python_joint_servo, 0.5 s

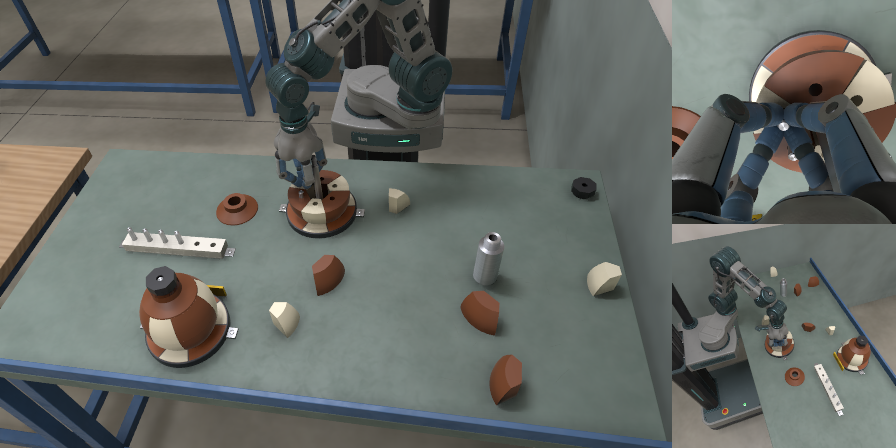R joints -51 101 12 117 0 51 -81, 377 -128 938, 0 0 -100, 86 51 0, 7, tips 0 -13 157, 13 0 157, 0 13 157, -13 0 157. Torso joints 593. Base. Camera 1253 166 1785, -65 -17 -74, -16 98 -9
arm.servo_j([-0.887, 1.768, 0.210, 2.046, -0.002, 0.889, -1.410])
arm.gripper.move(0.007)
arm.move_thumb(0.000, -0.013, 0.157)
arm.move_index(0.013, 0.000, 0.157)
arm.move_middle(0.000, 0.013, 0.157)
arm.move_ring(-0.013, 0.000, 0.157)
torso.move(0.593)
base.move(0.000, 0.000, 0.000)

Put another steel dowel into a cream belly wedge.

arm.servo_j([-0.887, 1.767, 0.209, 2.047, 0.000, 0.889, -1.410])
arm.gripper.move(0.013)
arm.move_thumb(0.000, -0.018, 0.157)
arm.move_index(0.016, 0.000, 0.157)
arm.move_middle(0.000, 0.017, 0.157)
arm.move_ring(-0.017, 0.000, 0.157)
